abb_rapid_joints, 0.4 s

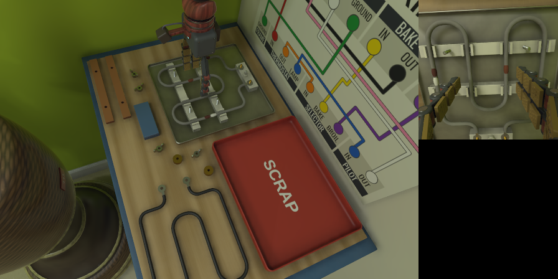R joints -14 22 31 85 0 42 9, 616 141 86, 0 0 -100, -8 100 0, 88. Torso joints 261. Camera 473 -305 651, 19 41 -89, 95 -30 7
MoveAbsJ [-13.5,21.8,30.7,84.9,-0.2,42.0,9.3], vmax, fine, tool0;
g_MoveTo 88.3;
Set_torso [261.2];

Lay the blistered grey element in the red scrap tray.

MoveAbsJ [-13.5,23.2,31.5,84.5,-0.1,40.2,9.1], vmax, fine, tool0;
